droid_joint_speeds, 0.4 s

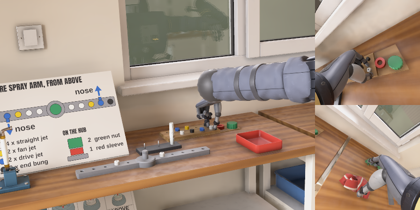R joints 87 40 -62 108 -118 98 -122, 559 -155 1052, 0 0 -100, 100 0 0, 96, tips 15 -12 123, 21 106 124, 4 106 125, -13 107 122, -28 104 102. L joints 79 37 -86 66 50 -63 63, 720 309 829, 0 0 -100, -91 -42 0, 11, tips 15 -28 125, 15 -66 125, 6 -43 74, -10 -40 66, -22 -39 59. Torso joints 615. Base. Camera -806 761 1314, 96 -16 -24, -18 -98 -6

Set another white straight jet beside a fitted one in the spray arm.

[0.00, 0.00, 0.00, 0.00, 0.00, 0.00, 0.00, 0.00, 0.000, 0.000, 0.000, 0.000, 0.000, 0.000, 0.000, 0.000, 0.000, 0.000, 0.000, 0.000, 0.000, 0.000, 0.000, 0.00, 0.00, 0.00, 0.00, 0.00, 0.00, 0.00, 1.00, 0.002, -0.023, 0.000, 0.001, 0.018, 0.000, 0.000, 0.000, 0.000, 0.000, 0.000, 0.000, 0.000, 0.000, 0.000, 0.000, 0.000, 0.000, 0.000]
